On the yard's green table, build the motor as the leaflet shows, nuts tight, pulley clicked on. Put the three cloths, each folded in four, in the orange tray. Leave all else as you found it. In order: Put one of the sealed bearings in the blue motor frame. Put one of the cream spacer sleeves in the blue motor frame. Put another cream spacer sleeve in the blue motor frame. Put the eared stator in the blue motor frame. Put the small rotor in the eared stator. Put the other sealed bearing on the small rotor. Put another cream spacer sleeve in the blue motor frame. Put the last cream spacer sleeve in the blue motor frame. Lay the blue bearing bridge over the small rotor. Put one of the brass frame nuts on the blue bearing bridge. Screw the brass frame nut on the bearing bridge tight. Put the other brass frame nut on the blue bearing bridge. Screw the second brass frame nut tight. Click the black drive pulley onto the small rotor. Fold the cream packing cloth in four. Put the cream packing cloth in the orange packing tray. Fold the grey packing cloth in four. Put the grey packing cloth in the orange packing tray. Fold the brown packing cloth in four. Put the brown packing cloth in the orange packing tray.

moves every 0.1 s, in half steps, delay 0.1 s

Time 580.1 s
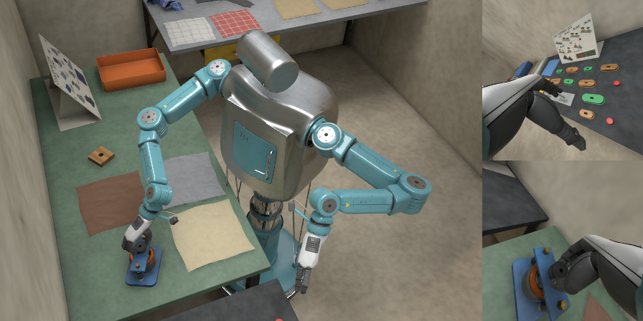C547 R424844467500600500420500439031t513522624i519568625m503567625e431781554 L553794419500600500525500597096t515512623i521394624m504394625e630757461

R500506500
R500508500
R500508500
R500506500
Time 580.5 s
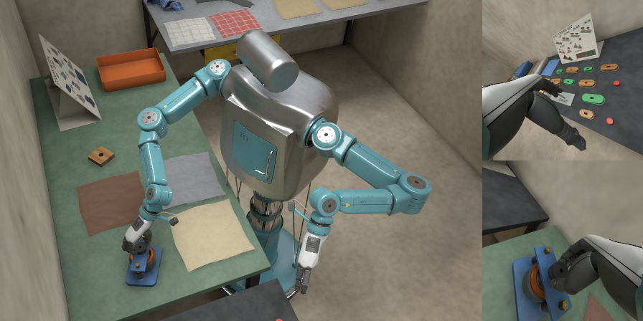C547 R424845467500600500421500439031t513522624i519568625m503567625e431781554 L553794419500600500525500597096t515512623i521394624m504394625e630757461

R500504500
R500506500t506538486i501474490
R500506500
R500506498
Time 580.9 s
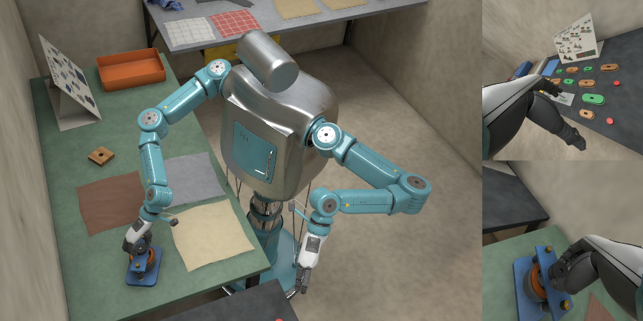C547 R424847467500600500421500439031t513522624i521568625m503567625e431782554 L553794419500600500525500597096t515512623i521394624m504394625e630757461

R500506498
R500508498i497476491
R500510498
hold
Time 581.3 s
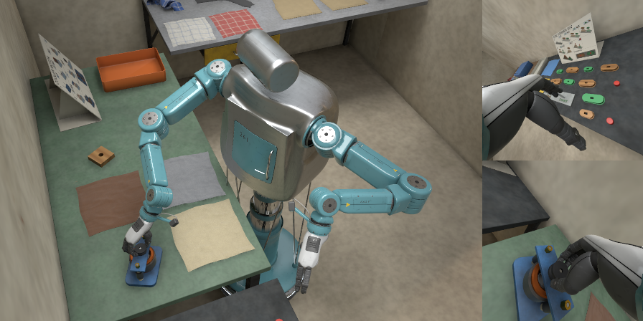C547 R424847467500600499421500439031t512522624i521568625m504567625e432782553 L553794419500600500525500597096t515512623i521394624m504394625e630757461

R500500500
hold
hold
Rt507538485i500475490m501489495
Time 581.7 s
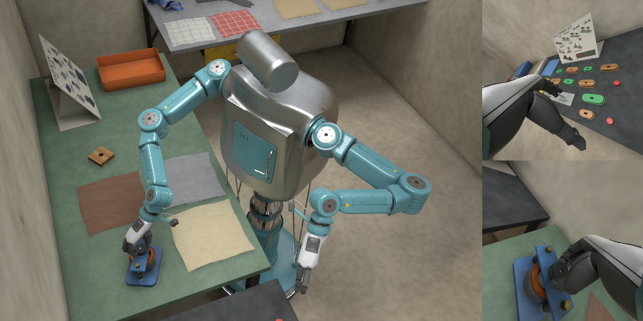C547 R424847467500600500421500439031t513522624i520568625m503567625e432782553 L553794419500600500525500597096t515512623i521394624m504394625e630757461

hold
hold
R502504498t508547479i498469487m501485494
R502510498t509549477i498468486
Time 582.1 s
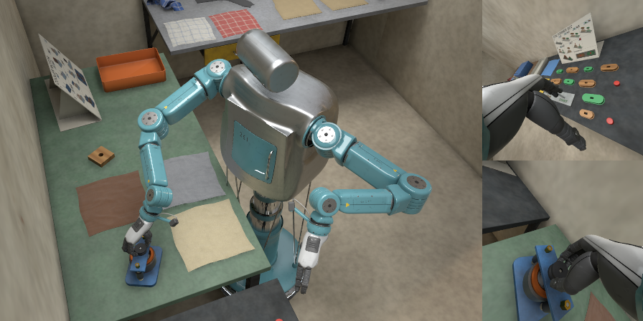C547 R424847467500600500420500439031t513522624i522568625m504567625e431782554 L553794419500600500525500597096t515512623i521394624m504394625e630757461

R502516498t509549476m501484493
R500520498i499467485
R500524500
R502526500
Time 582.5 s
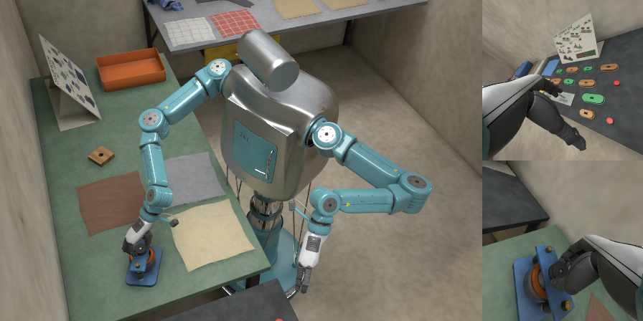C547 R424847467500600499421499439030t513522624i520567625m504567624e432783553 L553794419500600500525500597096t515512623i521394624m504394625e630757461

R502528500
R502528498
R502530500
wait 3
R502526500
R502522500
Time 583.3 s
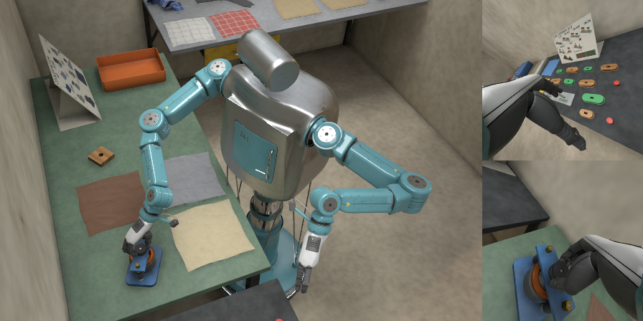C547 R424847467500600499421499439030t513521624i520567625m504566624e432783553 L553794419500600500525500597096t515512623i521394624m504394625e630757461

R502520500
R502516500
R502514500
R502512500
R502510500
hold
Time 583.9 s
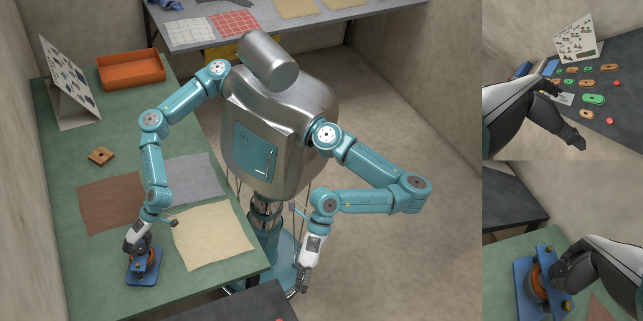C547 R424847467500600499421499439030t513521624i520567625m504566624e432783553 L553794419500600500525500597096t515512623i521394624m504394625e630757461

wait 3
Rt508549476m501485494
hold
hold
R502508498
R502504498
R502502500
R502500500
R502498498
R502496498
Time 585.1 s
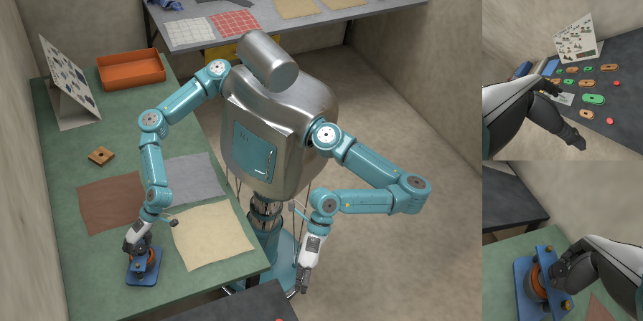C547 R424847467500600500421500439030t513522624i520568625m504567624e432783554 L553794419500600500525500597096t515512623i521394624m504394625e630757461

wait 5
R500498498t503527492i500482494m501492497
R500500498t500501500i500499500m500499500
Rt500499500i500501500m500501500
Rt500499500i500502500m500502500
Rt500499500i500502500m500502500
Rt501499500i500502500m500503500
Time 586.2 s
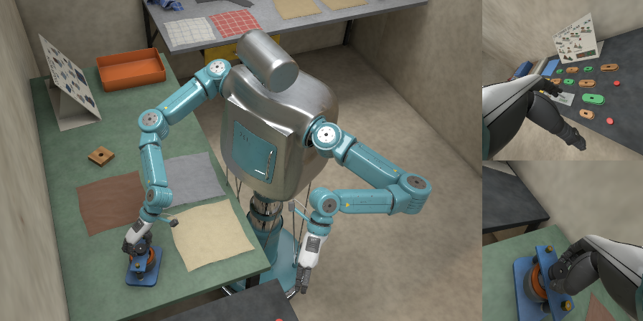C547 R424847467500600500421500439036t513519624i520570625m504568625e432783553 L553794419500600500525500597096t515512623i521394624m504394625e630757461

Rt502494499i500508500m500509500
Rt502490499i501513500m500513500
Rt501493500i501509500m500510500
Rt501498501
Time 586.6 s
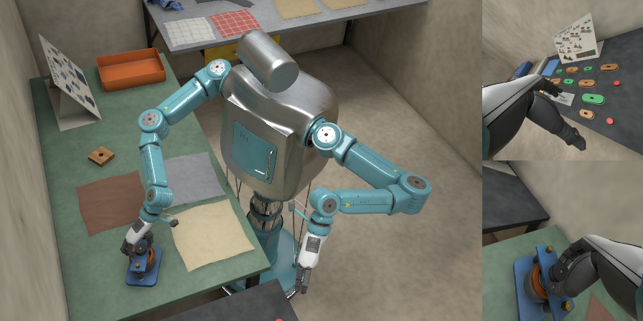C547 R425847467500600500421500439053t515512624i520580625m504579625e432783553 L553794419500600500525500597096t515512623i521394624m504394625e630757461

hold
hold
R500492500
R500484502
R500472502
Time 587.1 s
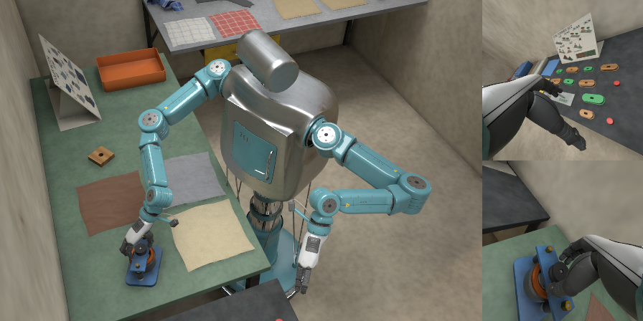C547 R425847467500600500421500439056t515511625i521582625m504582625e432782553 L553794419500600500525500597096t515512623i521394624m504394625e630757461

R500464500
R500454498
R500450500
R500452500e490468500
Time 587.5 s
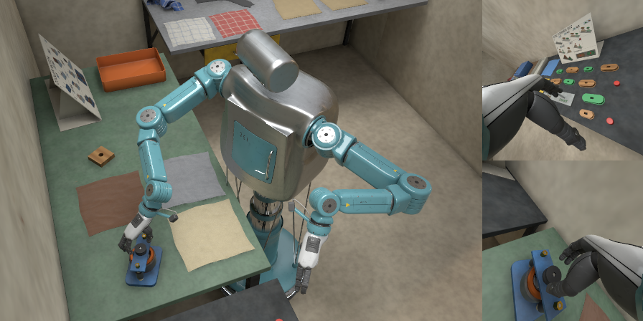C547 R424839467500600500421500439055t515511625i521582625m504582625e430779554 L553794419500600500525500597096t515512623i521394624m504394625e630757461

R500460500e494474499
R500476500
hold
hold
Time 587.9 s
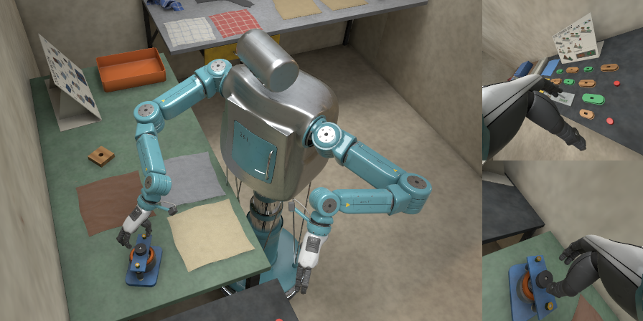C547 R425831467500600500421500439055t515511625i521582625m504582625e429775554 L553794419500600500525500597096t515512623i521394624m504394625e630757461

hold
B498502496
B494510485
B489521469
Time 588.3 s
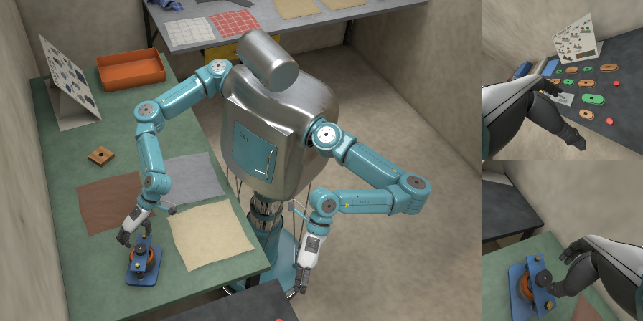C547 R424831468500600500420500440055t515511625i521582625m504582625e429775555 L552794419500600500526500597096t515512623i521394624m504394625e630757461

B484531454
B479539443
B476544436
B476546432
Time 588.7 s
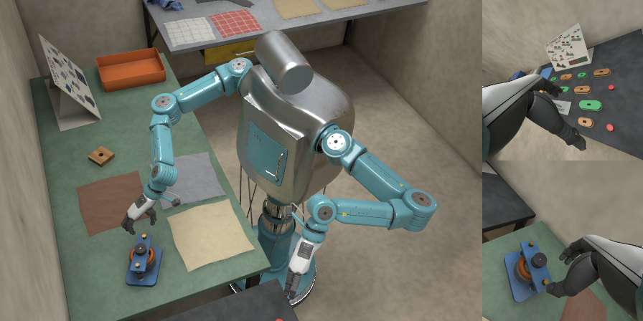C547 R428831485500600500411500455055t515511625i521582625m504582625e448775570 L545794413500600500543500590096t515512623i521394624m504394625e628757441

B477546433
B479542438
B481536447
B485527459
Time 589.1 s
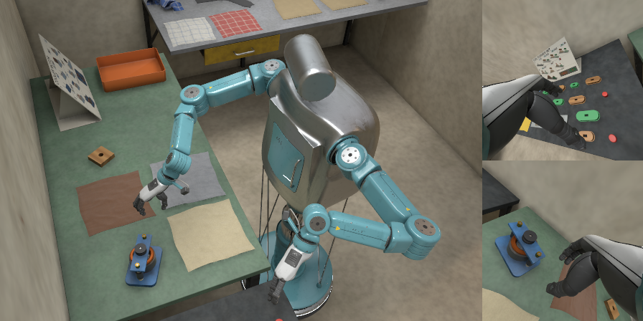C547 R434831500500600500404500471055t515511625i521582625m504582625e466775579 L537794409500600500558500582096t515512623i521394624m504394625e624757424

B491517474
B497506490
hold
hold
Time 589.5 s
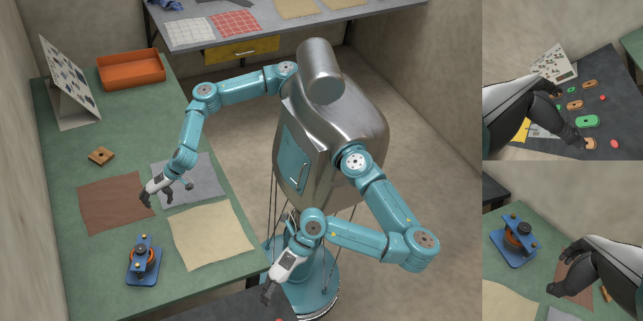C547 R437831505500600500403500478055t515511625i521582625m504582625e477775583 L533794408500600500563500578096t515512623i521394624m504394625e621757415

hold
hold
hold
hold
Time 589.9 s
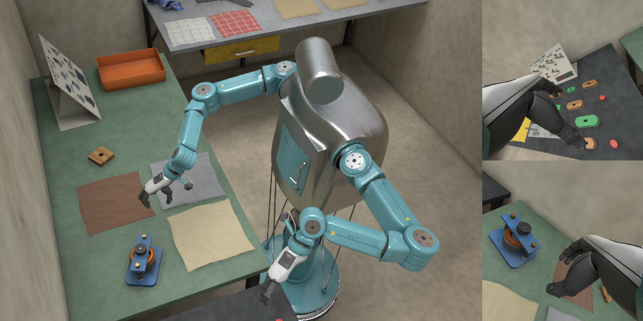C547 R437831505500600500403500477055t515511625i521582625m504582625e476775583 L534794408500600500563500578096t515512623i521394624m504394625e621757415

hold
hold
R504502503 L497506506t500498501i500502501m500503500
R507506505 L492512515500502500500t500492501i500508501m500508500
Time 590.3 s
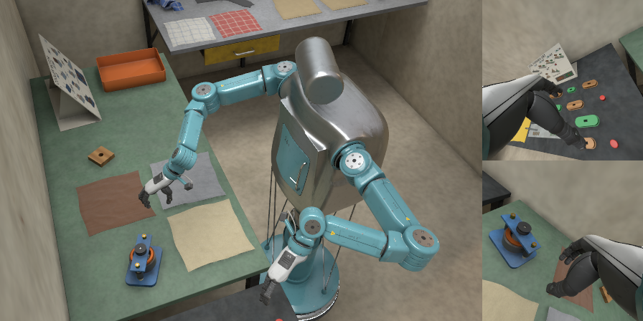C547 R437831505500600500403500477055t515511625i521582625m504582625e476775583 L533794409500600500563500578096t515512623i521395624m504394625e621757415

R511510508500498500500 L486518524500504500500t500489501i500511501m500512500
R515512510 L483524532500506500500t500488500i500513500m500512500
R518516513500498500500 L478532539500508500500t500488500i500511500m500512500
R522518516500498500500 L472538546500508500500t500488500i500511500m500512500
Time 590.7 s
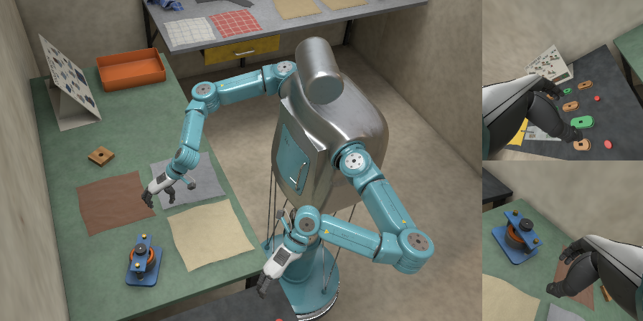C547 R439833507500600500403500476055t515511625i521582625m504582625e476776585 L530799414500600500565500576076t515499624i521408625m504407625e618759414

R527522519500496500500 L467544555500508500500t500493500i500504500m500503500
R531524523500496500500 L464548563500510500500t501477498i500514499m500507499
R533526523500496498500 L463550565500512500500t500497500i500503500m500503500
R531526523500496500500 L463552565500512500500t500486498i500510499m500508499
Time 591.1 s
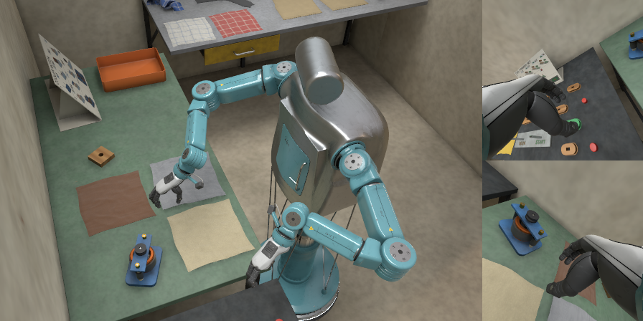C547 R445838512500600499403499474055t515511625i521582625m504582625e476779590 L523808426500600500570500571048t516482624i521421625m504416625e609766412

R531526521500496500500 L463552565500512500500t499508500i500496500m500501500
R531526523e501506520 L461552565500512500500
R533524523500496498500e501506520 L461550565500510500500t500509501m500498501
R531524523 L463550565500510500500
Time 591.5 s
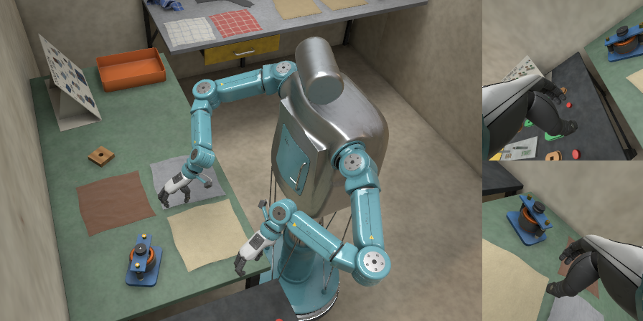C547 R452843516500600499404499472055t515511625i521582625m504582625e477781596 L515819440500600500576500565052t515486624i521419625m504419625e596777413

R531526521500496500500 L463552565500512500500e442544521
R531526521502496500500 L463552565500512500500e443540525
R531528521502496500500 L461550565500510500500
R529528521500496500500 L463552565502510500500
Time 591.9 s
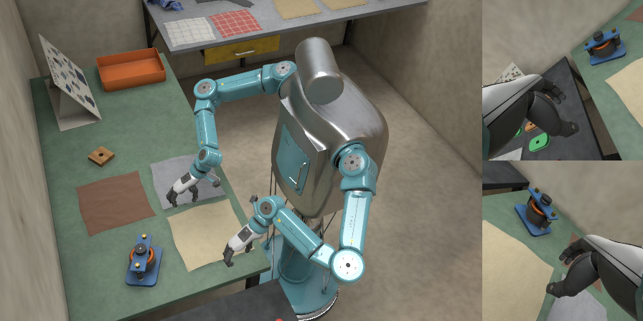C547 R459848521500600500405500469055t515511625i521582625m504582625e478784600 L507830454500600499581500558055t515488624i521418625m504418626e583787418

R529530521500496500500 L463552565502512500500
R529532521500496498500 L464552563500512502500
R527532519500496498500 L464556559500512502500
R526534516500496500500 L469562558500510500500
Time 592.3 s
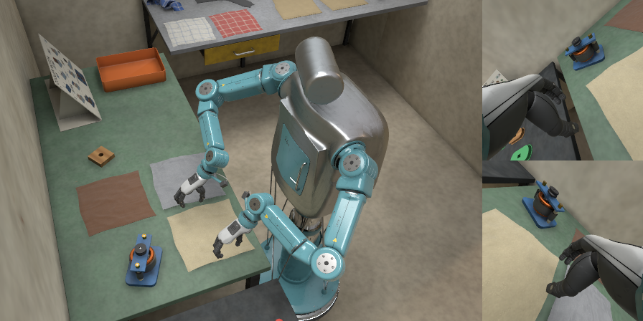C547 R466856526500600500406500466055t515511625i521582625m504582625e480789605 L498843469500600500586500550055t515488624i521418625m504418626e570799428

R524536516500496500500 L471568552500510500500e470530538
R520538513500496500500 L477572545500512500500
R515538510 L483570534500510500500
R509536506500498500500e504512499 L488566522502508500500
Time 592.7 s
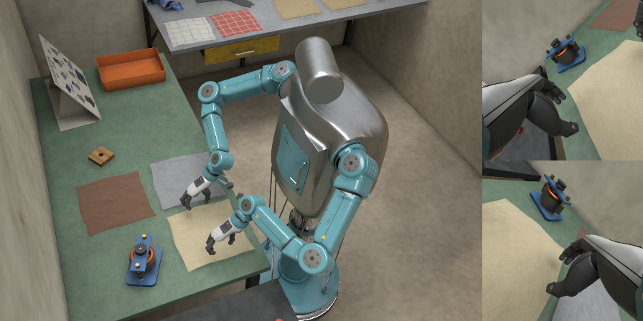C547 R470863529500600500407500463055t515511625i521582625m504582625e481792607 L493856478501600500590500544055t515488624i521418625m504418626e566804434

R508530503500496500500 L494556515502508502500
R504522501 L496546510500506502500
R504518501 L499536506500504500500
R502512500 L499526504500504500500
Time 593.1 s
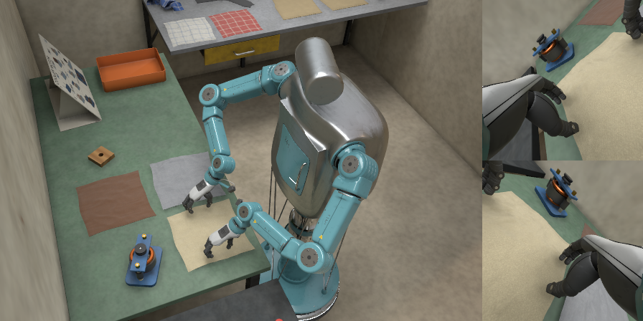C547 R471869529500600500408500462055t515511625i521582625m504582625e483794607 L492868481500600500592500540055t515488624i521418625m504418626e566809438

L498512502
R500502500
L500500500
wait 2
R500504500 L500504498
